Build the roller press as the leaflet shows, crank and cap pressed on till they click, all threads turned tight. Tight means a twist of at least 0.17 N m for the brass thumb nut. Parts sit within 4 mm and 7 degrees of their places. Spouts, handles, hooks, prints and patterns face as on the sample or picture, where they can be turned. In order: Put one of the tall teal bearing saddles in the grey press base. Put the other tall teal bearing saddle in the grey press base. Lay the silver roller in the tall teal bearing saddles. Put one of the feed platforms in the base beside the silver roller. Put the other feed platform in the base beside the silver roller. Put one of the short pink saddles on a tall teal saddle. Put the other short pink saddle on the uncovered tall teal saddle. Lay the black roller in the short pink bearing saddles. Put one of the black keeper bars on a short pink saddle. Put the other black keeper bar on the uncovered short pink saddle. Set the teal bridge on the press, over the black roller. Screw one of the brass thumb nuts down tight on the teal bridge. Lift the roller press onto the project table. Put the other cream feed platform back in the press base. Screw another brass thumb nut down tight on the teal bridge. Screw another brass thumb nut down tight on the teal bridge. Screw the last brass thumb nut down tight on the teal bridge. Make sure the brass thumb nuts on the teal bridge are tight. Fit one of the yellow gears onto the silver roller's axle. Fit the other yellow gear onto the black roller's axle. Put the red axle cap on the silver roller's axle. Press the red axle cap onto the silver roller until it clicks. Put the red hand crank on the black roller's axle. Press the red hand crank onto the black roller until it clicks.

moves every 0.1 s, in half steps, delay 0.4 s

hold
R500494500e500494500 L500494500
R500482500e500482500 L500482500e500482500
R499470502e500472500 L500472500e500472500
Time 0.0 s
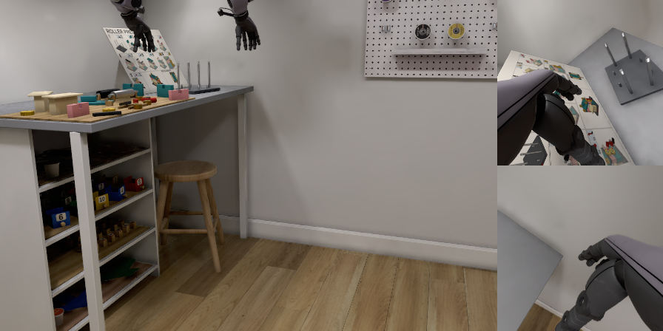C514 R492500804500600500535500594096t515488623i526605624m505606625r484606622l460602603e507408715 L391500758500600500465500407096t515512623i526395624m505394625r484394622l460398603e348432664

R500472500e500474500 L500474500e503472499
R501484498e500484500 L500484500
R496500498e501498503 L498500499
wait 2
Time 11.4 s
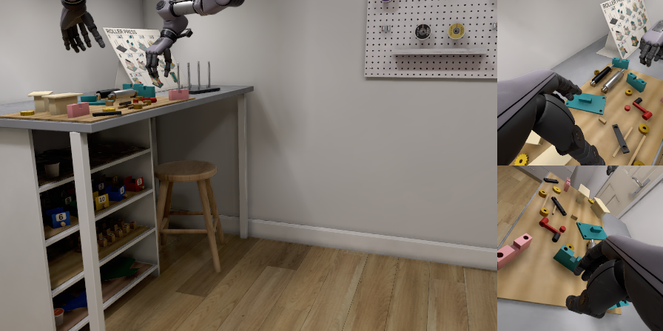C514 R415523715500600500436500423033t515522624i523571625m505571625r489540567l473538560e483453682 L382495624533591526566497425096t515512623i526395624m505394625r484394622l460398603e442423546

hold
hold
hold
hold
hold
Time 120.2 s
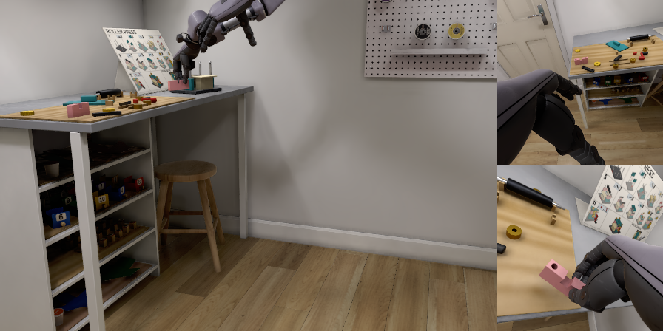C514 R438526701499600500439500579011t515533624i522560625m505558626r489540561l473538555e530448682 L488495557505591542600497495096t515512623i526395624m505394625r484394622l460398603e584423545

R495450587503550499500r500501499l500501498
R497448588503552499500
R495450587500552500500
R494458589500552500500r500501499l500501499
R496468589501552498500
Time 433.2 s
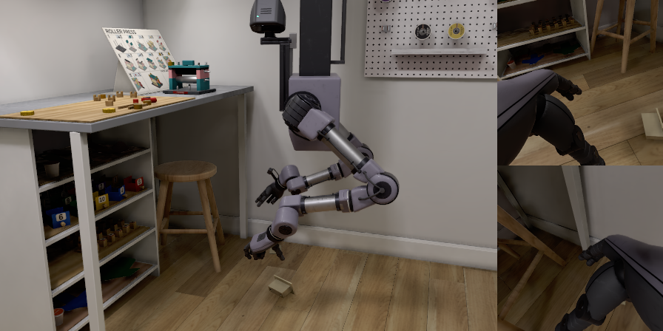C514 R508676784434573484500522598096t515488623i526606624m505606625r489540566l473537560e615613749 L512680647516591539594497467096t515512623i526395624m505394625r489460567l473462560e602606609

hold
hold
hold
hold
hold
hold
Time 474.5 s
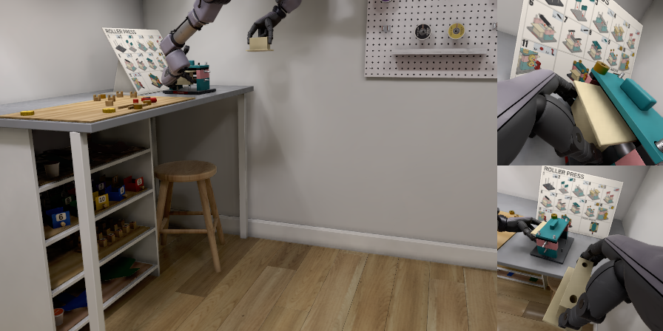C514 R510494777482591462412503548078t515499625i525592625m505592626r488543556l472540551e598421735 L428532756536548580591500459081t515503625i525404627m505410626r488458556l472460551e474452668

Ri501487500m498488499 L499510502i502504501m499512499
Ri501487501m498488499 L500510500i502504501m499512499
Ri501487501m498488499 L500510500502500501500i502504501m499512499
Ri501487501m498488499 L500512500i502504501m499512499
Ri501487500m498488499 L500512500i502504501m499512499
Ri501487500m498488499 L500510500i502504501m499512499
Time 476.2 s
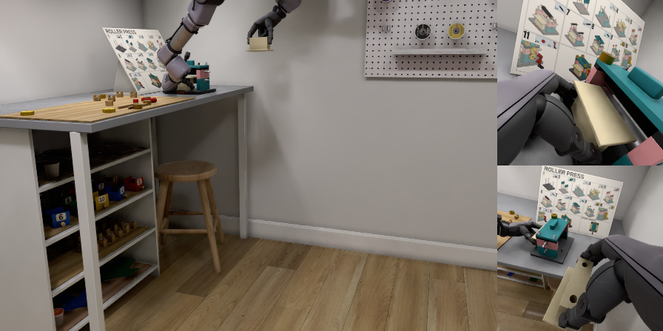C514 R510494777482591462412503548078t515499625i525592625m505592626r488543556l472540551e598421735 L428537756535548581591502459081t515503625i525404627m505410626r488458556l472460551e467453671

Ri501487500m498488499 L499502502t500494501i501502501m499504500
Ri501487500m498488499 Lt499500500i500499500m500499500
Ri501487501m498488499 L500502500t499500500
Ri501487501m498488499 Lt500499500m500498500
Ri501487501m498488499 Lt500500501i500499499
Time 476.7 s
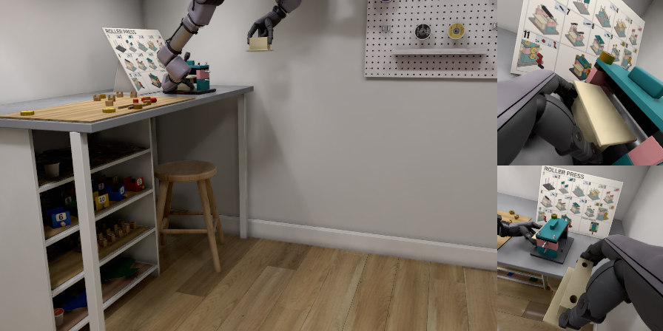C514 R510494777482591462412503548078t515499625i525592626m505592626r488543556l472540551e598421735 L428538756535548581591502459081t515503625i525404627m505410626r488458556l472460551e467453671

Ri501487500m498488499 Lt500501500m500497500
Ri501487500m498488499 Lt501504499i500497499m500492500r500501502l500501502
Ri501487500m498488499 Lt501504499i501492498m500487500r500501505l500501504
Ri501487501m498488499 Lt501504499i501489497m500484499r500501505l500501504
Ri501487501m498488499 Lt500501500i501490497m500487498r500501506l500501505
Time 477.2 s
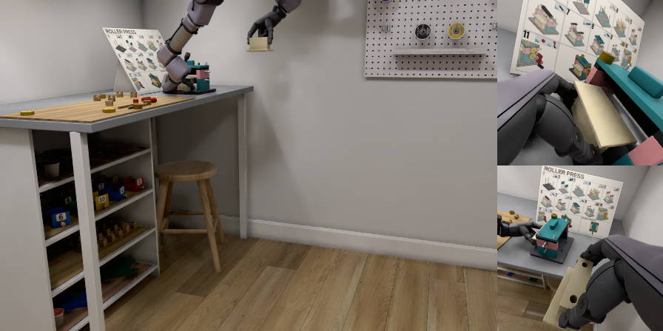C514 R510494777482591462412503548078t515499625i525592626m505592626r488543556l472540551e598421735 L428538756535547581591502459085t514507624i525404627m505409626r488458556l472460551e467453671

Ri501487501m498488499 Li500497499m500492498r500501505l500501504
Ri501487500m498488499 Lr500501504l500501504
Ri501487500m498488499 Lm500504501
Ri501487500m498488499 Lm500506501
Ri501487501m498488499
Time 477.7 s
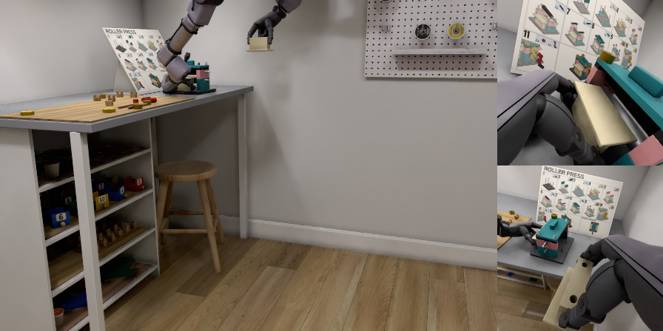C514 R510494777482591462412503548078t515499625i525592626m505592626r488543556l472540551e598422735 L428538756535548581591502459096t515511623i526393624m505391625r489459563l473462556e467453671

Ri501487501m498488499 Li500501501m500504501
Ri501487501m498488499 L501500498
Ri501487500m498488499 L499500497
Ri501487500m498488499 L497500492
Rt502520501i501487500m498488499 L494498486m500501500
Ri501487501m498488499 L489496477
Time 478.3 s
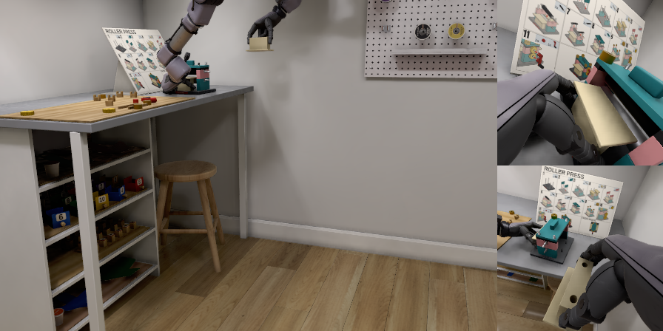C514 R510494777482591462412503548078t515499625i525592626m505592626r488543556l472540551e598421735 L428538756535548581591502459096t515510624i526395625m505395625r489460566l473462559e467453671

Ri501487501m498488499 L486494471
Ri501487501m498488499 L485492468m500499500
Ri501487500m498488499 L486488469
Ri501487500m498488499 L486482473
Ri501487500m498488499 L489476477
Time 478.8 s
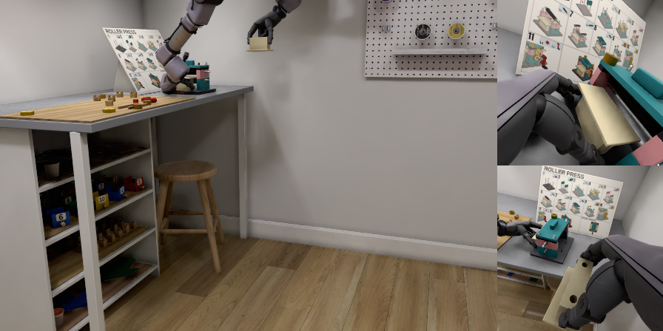C514 R510494777482591462412503548078t515499625i525592625m505592626r488543556l472540551e598421735 L427537753535548581591502459096t515510624i526396625m505397626r489460566l473462559e467453669

Ri501487501m498488499 L492474480
Ri501487501m498488499 L493476483
Ri501487501m498488499 L493478488
Ri501487500m498488499 L494482490
Ri501487500m498488499 L495488491
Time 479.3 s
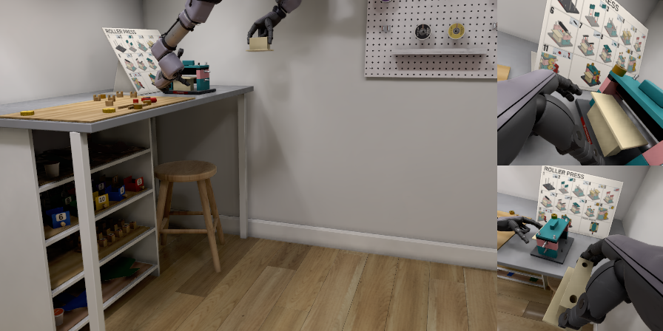C514 R510494777482591462412503548078t515499625i525592625m505592626r488543556l472540551e598421735 L423533745535548581591502459096t515510624i526396625m505396626r489460566l473462559e468452661

Ri501487500m498488499 L498492495
Ri501487501m498488499 L499494497
Ri501487501m498488499
Ri501487501m498488499
Ri501486500m498488499
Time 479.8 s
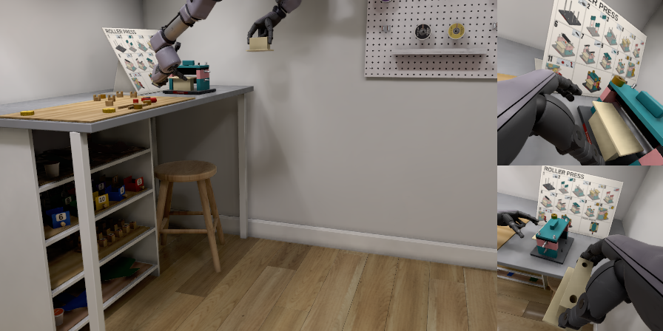C514 R510494777482591462412503548078t515499625i525592625m505592626r488543556l472540551e598421735 L421528742535548581591502459096t515510624i526396625m505396626r489460566l473462559e470450655

Ri501486500m498488499
R495504497491506500500i501487500m498488499 L506486492496504503500
R490508493479516503500i501487501m498488499 L512468479491508505500
R482514487464526505500i501487501m498488499 L525450459484516510500
R478518482451534505500i501487501m498488499 L536438440476522517500
R471522481445540504500i501487500m498488499 L542432429472526520500
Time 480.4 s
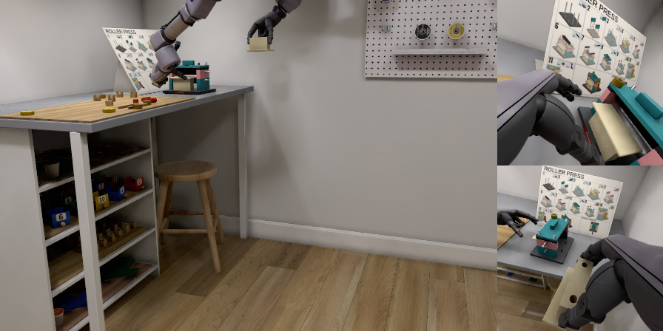C514 R510494777482591462412503548078t515499625i525592626m505592626r488543556l472540551e598421735 L421527741535548581591502459096t515510624i526396625m505396626r489460566l473462559e471450655

R471522486445540504500i501487500m498488499 L544432428472526520500
R470524492445540504500i501487500m498488499 L545432431472528522500
R473524496445538504500i501487501m498488499 L546434434472528520500
R470524498443538503500i501487501m498488499 L543438434473526518500
R470524498442538500500i501487501m498488499 L540444437476524517500
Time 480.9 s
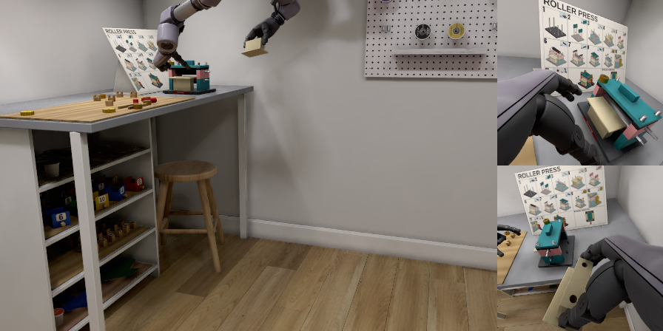C514 R504497772467572439427521565078t515499625i525592626m505592626r488543556l472540551e595426737 L429515729540564565583503445096t515510624i526396625m505396626r489460566l473462559e484443641

R470522503444538501500i501486500m498488499 L534456450480520514500
R471522506444538501500i501486500m498488499 L527468460483516512500
R471524510444536501500t501520501i501487500m498488499 L519482471489512508500
R471524513442536500500i501487501m498488499 L515492478491510505500
R472522515442534500500i501487501m498488499 L508498488495506502500
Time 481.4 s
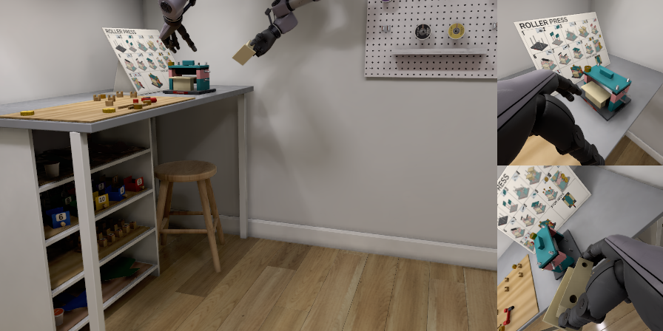C514 R495502770441534427450556567078t515499625i525592626m505592626r488543556l472540551e589432741 L440498710539585536568500427096t515510624i526396625m505396626r489460566l473462559e495428625

R473522518441534502500i501487501m498488499
R473522518441534502500i501486500m498488499
R474522521442532500500i501486500m498488499
R476520522442530500500i501487500m498488499
R475520523439532501500i501487501m498488499
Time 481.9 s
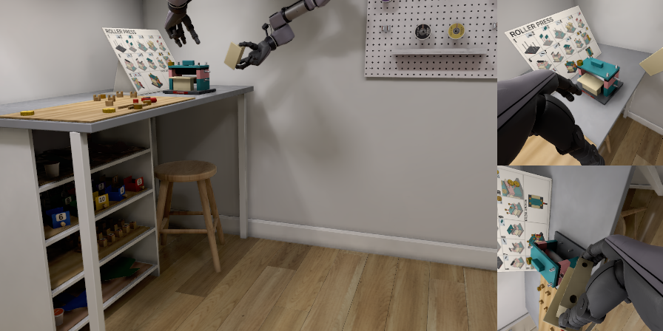C514 R486507774418497443469586541078t515499625i525592626m505593626r488543556l472540551e582438744 L445494702536591523560497420096t515510624i526396625m505396626r489460566l473462559e498421620

R476520526438532503500i501487501m498488499
R476518526438530503500i501487501m498488499
R478516527440528504500i501486500m498488499
R478518527437528505500i501486500m498488499
R478516527439528506500i501487500m498488499
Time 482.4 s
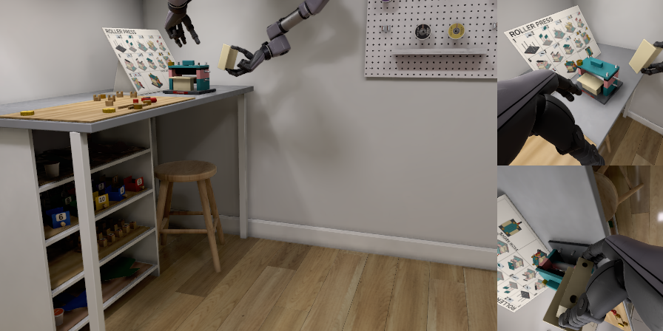C514 R479512781406474480474596497078t515499625i525592625m505593626r488543556l472540551e575443749 L445494702536591523560497420096t515510624i526396625m505396626r489460566l473462559e498421620

R478516527439528506500i501487501m498488499
R480514528439526506500i501487501m498488499
R480514528438526508500i501487501m498488499
R481514529437526509500i501486500m498488499
R480512528438526512500i501486500m498488499
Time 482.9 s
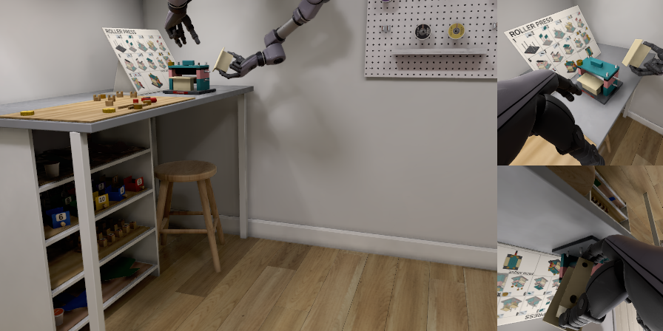C514 R473517790407471524463580453078t515499625i525592625m505592626r488543556l472540551e567447753 L445494702536591523560497420096t515510624i526396625m505396626r489460566l473462559e498421620

R482512527438526512500i501487501m498488499
R480512526437526514500i501487501m498488499
R484516523445522513500i501487501m498488499
R486522520452518512500i501486500m498488499
R491530513470512507500i501486500m498488499
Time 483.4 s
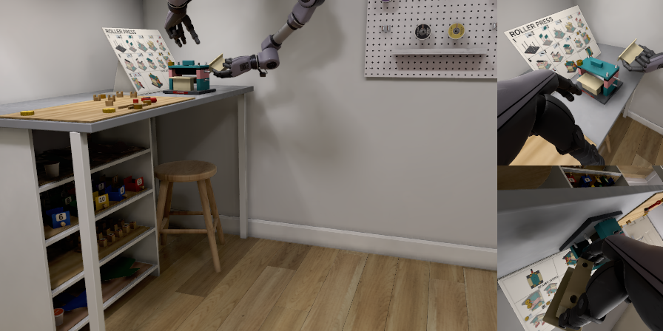C514 R468521798419488558443541429078t515499625i525592625m505592626r488543556l472540551e561450757 L445494702536591523560497420096t515510624i526396625m505396626r489460566l473462559e498421620

R495536506487506503500i501487500m498488499
R499534502i501487501m498488499
R500528500i501487501m498488499
R500520500i501487501m498488499
R500514500i501486500m498488499
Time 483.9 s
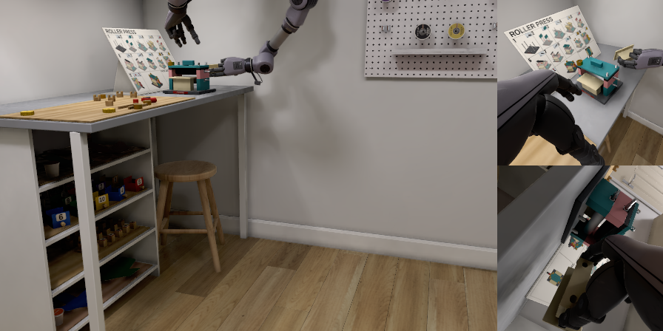C514 R464528805432512572427500431078t515499625i525592626m505592626r488543556l472540551e553452762 L445494702536591523560497420096t515510624i526396625m505396626r489460566l473462559e498421620

R500508500i501486500m498488499
Ri501487500m498488499
Ri501487501m498488499
Ri501487501m498488499
Ri501487501m498488499
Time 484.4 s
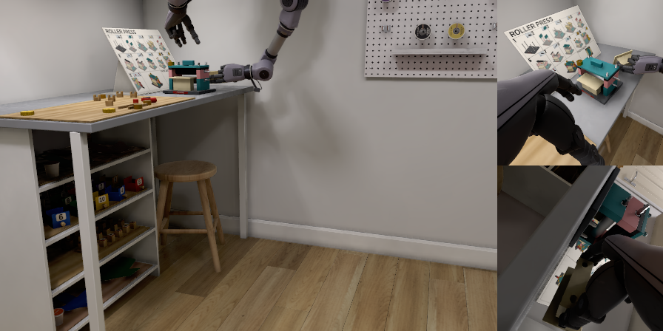C514 R464534805432512573427499432078t515499625i525592626m505592626r488543556l472540551e545453769 L445494702536591523560497420096t515510624i526396625m505396626r489460566l473462559e498421620

R500502500i501486500m498488499
R500506500i501486500m498488499
R500510500498500499500i501487500m498488499
R500512500i501487501m498488499
R500512500i501487501m498488499
R499512502i501487501m498488499
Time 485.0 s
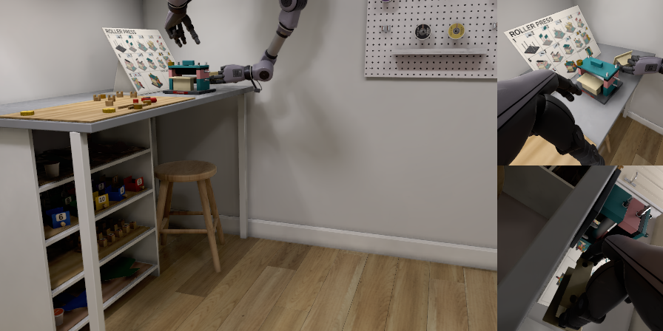C514 R464535805432513572427499432078t515499625i525592626m505592626r488543556l472540551e544453769 L445494702536590523560497420096t515510624i526396625m505396626r489460566l473462559e498421620

R500512500i501486500m498488499
R500510500499500497500i501486500m498488499
R500506500i501487501m498488499
R501504498i501487501m498488499
Ri501487501m498488499
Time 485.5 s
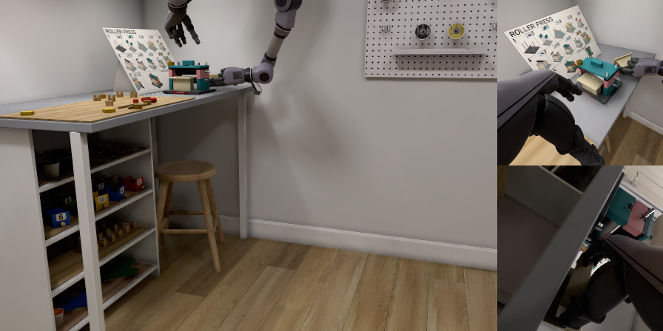C514 R464538805432513572427499432078t515499625i525592626m505592626r488543556l472540551e538453774 L445494702536591523560497420096t515510624i526396625m505396626r489460566l473462559e498421620

R499500502i501486500m498488499
Ri501486500m498488499
Ri501487500m498488499
Ri501487501m498488499
Ri501487501m498488499
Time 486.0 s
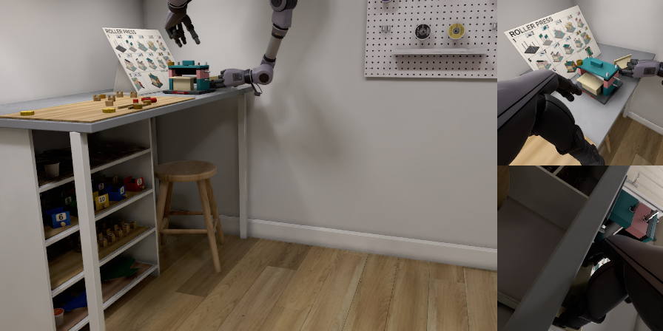C514 R464540805432514572427500432078t515499625i525592626m505592626r488543556l472540551e535452777 L445494702536590523560497420096t515510624i526396625m505396626r489460566l473462559e498421620

Rt500513501i501491501m498492500
Rt500503500i500498500m500498500
Rt500499500i500500499m500501500
Ri500501500
Rt500500501i500501500m500501500
Rt500500501m500501500
Rt500497500i500503500m500503500
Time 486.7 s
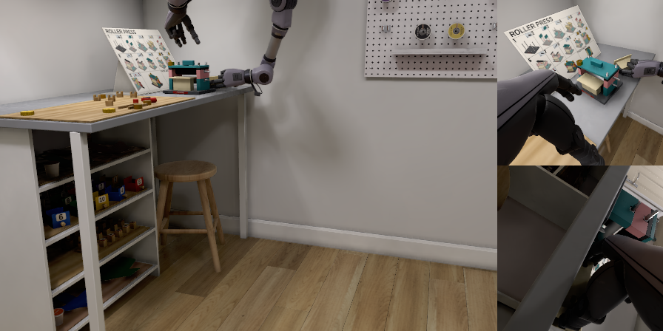C514 R464540805432515572427500432080t515498624i525593626m505593626r488543556l472540551e535452777 L445494702536590523560497420096t515510624i526396625m505396626r489460566l473462559e498421620

Rt500494499i501509500m500509500r500499504l500499503
Rt500492497i501509499m500513499r500499505l501498505
Rt500494498i501506498m500508499r500499505l501498506
Rt500498499r500499505l500499505
Rr500499505
Rl500500502
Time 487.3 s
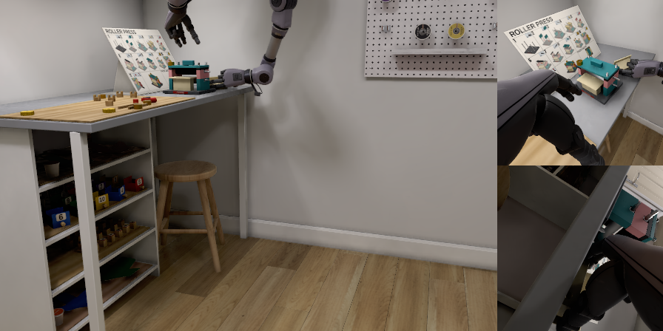C514 R464540805432514572427500432096t515491624i526603625m505601626r488542558l472539552e535452777 L445494702536590523560497420096t515510624i526396625m505396626r489460566l473462559e498421620

hold
hold
hold
hold
hold
hold
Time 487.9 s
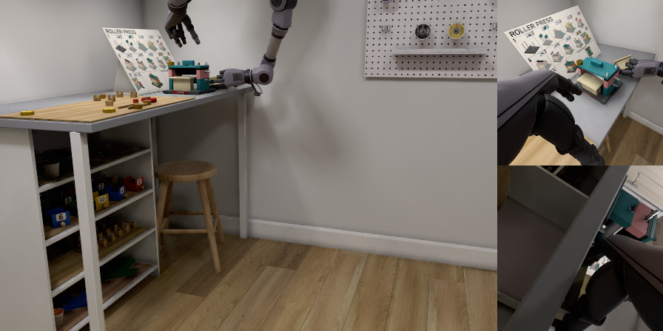C514 R464540805432515572427500432096t515488623i526602626m505607625r489540566l473538559e535452777 L445494702536590523560497420096t515510624i526396625m505396626r489460566l473462559e498421620

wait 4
R500498500
R501498498
R509496491
R515492483
R524488474
R526482470
R524472474
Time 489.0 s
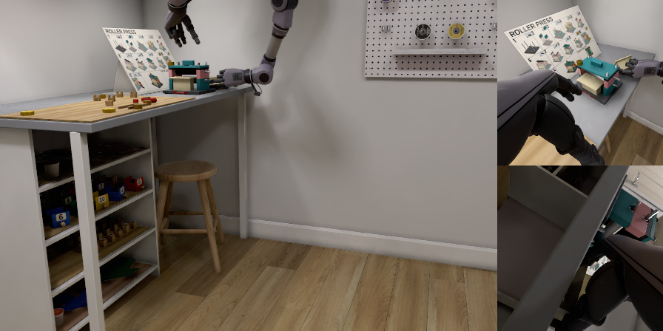C514 R464539805433515572427500432096t515488623i526602626m505607625r489540566l473538559e536452776 L445494702536590523560496420096t515510624i526396625m505396626r489460566l473462559e498421620

R519466480
R513464487
R509464491
R506468492
R505476494
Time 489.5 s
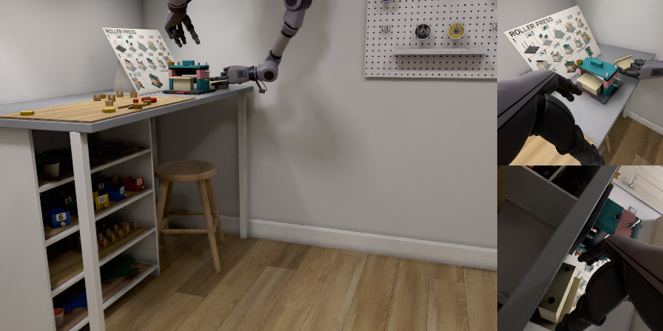C514 R469535799433515572427500432096t515488623i526602626m505607625r489540566l473538559e550452763 L445494702536590523560496420096t515510624i526396625m505396626r489460566l473462559e498421620

R502484496 L500500500
R503490499
hold
hold
hold
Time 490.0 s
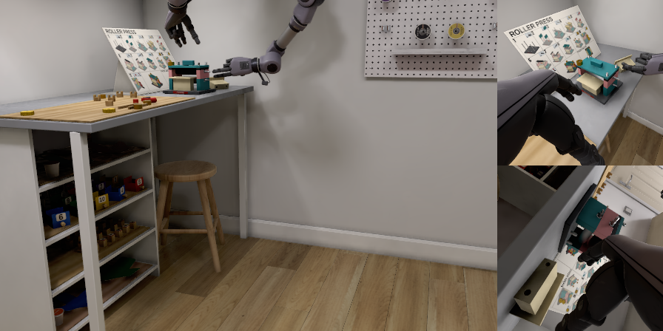C514 R472527796433515572427500432096t515488623i526602626m505607625r489540566l473538559e561449755 L445494702536590523560496420096t515510624i526396625m505396626r489460566l473462559e498421620

hold
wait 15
R500478500
R500452500
R501422498
R501402498
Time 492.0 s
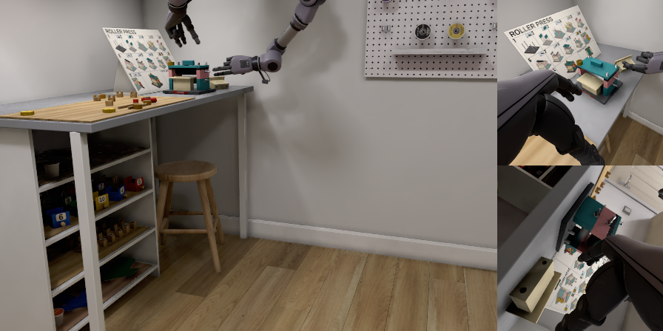C514 R472525796433515572427500432096t515488623i526602625m505607625r489540566l473538559e563449754 L445494702536590523560497420096t515510624i526396625m505396626r489460566l473462559e498421620

R501400498
R500410500
R499426502
R500438500
R498458499
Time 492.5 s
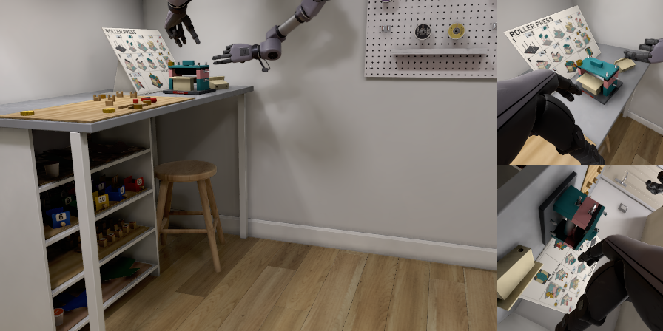C514 R472510796432515572427500432096t515488623i526602625m505607625r489540566l473538559e573444747 L445494702536590523560496420096t515510624i526396625m505396626r489460566l473462559e498421620

R498472499
R499486502
R500496500
hold
hold
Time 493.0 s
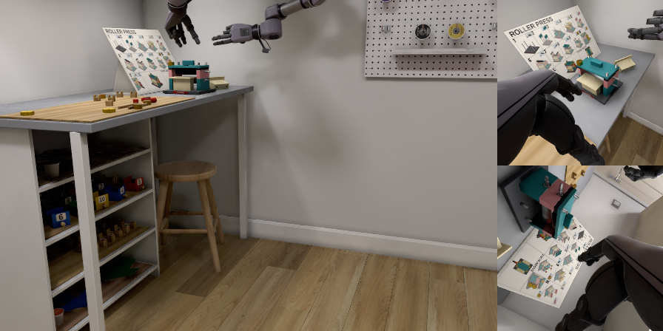C514 R473492796432515572427500432096t515488623i526602625m505607625r489540566l473538559e580438740 L445494702536590523560496420096t515510624i526396625m505396626r489460566l473462559e498421620

R500500500
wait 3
B501501502
B506508512
B514518529
B521529546
B527537558
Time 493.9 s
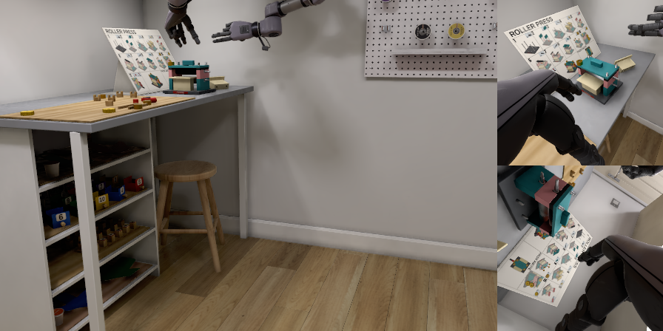C514 R473490796433515572427500432096t515488623i526603625m505607625r489540566l473538559e580438739 L445494702536590523560497420096t515510624i526396625m505396626r489460566l473462559e498421620

B529541563
B529540563
B525535555
Ri500503499 B519526542
B512516525
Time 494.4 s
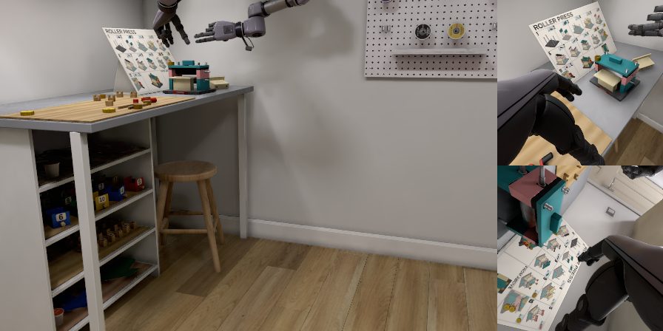C514 R449490787424514563436500423096t515488623i526603625m505607625r489540566l473538559e563438745 L434494691533590527569497428096t515510624i526396625m505396626r489460566l473462559e496421616

hold
hold
hold
hold
hold
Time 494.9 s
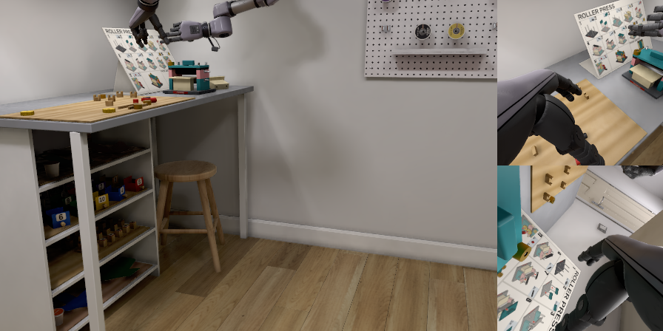C514 R417490770414514549451500413096t515488623i526604625m505607625r489540566l473538559e537438748 L419494672527590533581497442096t515510624i526396625m505396626r489460566l473462559e494421610

hold
hold
hold
hold
R506496505510494498500
R514494512521486497500
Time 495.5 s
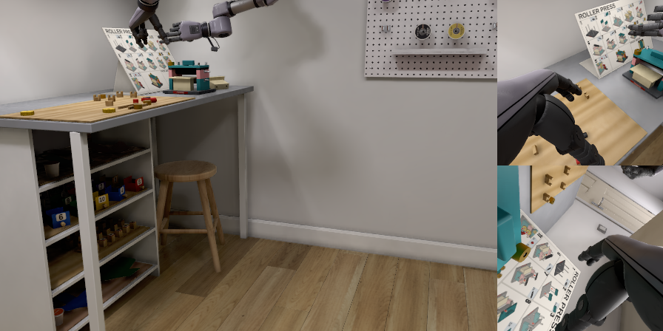C514 R417490770414515549451500413096t515488623i526604625m505607625r489540566l473538559e537438748 L419494672527590533581497442096t515510624i526396625m505396626r489460566l473462559e494421610

R523498520538476496500
R531502528550466493500
R533502532554462491500
R535502533554460489500
R535502533554458486500
R534502535552458485500
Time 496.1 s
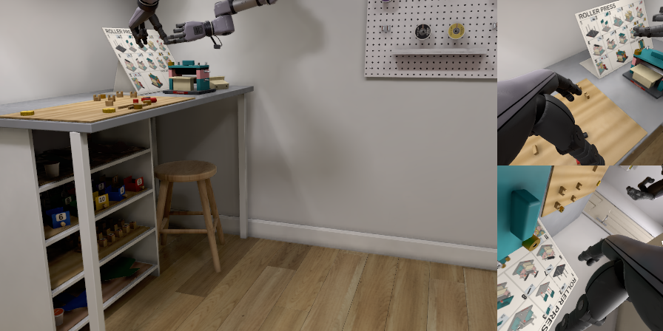C514 R420489773408508539463519409096t515488623i526604625m505607625r489540566l473538559e540436754 L419494672527590533581497442096t515510624i526396625m505396626r489460566l473462559e494421610

R534502535550458485500
R532500534549456482500
R532500534548456479500
R532498534546456478500
R531498533545456476500
